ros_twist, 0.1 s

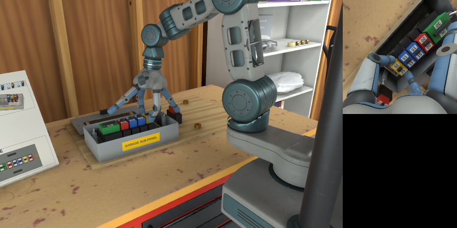R 536 159 94, 1 17 -99, 100 -8 0, 40, tips 0 -29 158, 128 0 134, 0 30 157, -121 0 141. Base. Camera -246 622 476, 75 -54 -39, -59 -81 -1

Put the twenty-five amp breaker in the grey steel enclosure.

twist: {linear: {x: 0.002, y: 0.002, z: 0.047}, angular: {x: 0.00, y: 0.00, z: 0.00}}
gripper: {position: 0.057}
thumb: {thumb_x: 0.000, thumb_y: -0.012, thumb_z: -0.002}
index: {index_x: -0.010, index_y: 0.000, index_z: 0.020}
middle: {middle_x: 0.000, middle_y: 0.000, middle_z: 0.000}
ring: {ring_x: -0.007, ring_y: 0.000, ring_z: -0.018}
cmd_vel: {linear: {x: 0.000, y: 0.000}, angular: {z: 0.00}}
